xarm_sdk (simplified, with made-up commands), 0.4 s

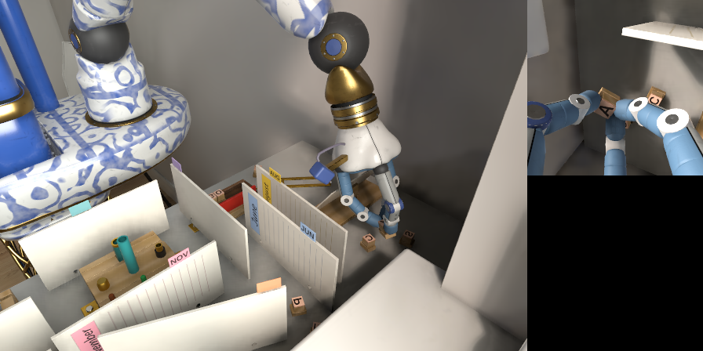R 189 -609 95, 2 -39 -92, 47 82 -33, 9, tips 0 -23 147, 6 4 146, -6 4 146. Base. Camera -192 -813 470, 51 63 -59, 76 -65 -5
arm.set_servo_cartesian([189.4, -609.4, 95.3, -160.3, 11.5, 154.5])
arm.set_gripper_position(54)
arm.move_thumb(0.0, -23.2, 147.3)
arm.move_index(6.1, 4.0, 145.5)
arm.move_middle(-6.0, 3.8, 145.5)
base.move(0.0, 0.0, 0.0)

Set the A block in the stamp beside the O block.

arm.set_servo_cartesian([152.0, -507.3, 184.8, -148.9, 13.8, 167.0])
arm.set_gripper_position(0)
arm.move_thumb(0.0, -20.2, 145.3)
arm.move_index(0.7, 0.3, 142.4)
arm.move_middle(-0.4, 0.3, 142.3)
base.move(-0.2, 0.0, 0.0)
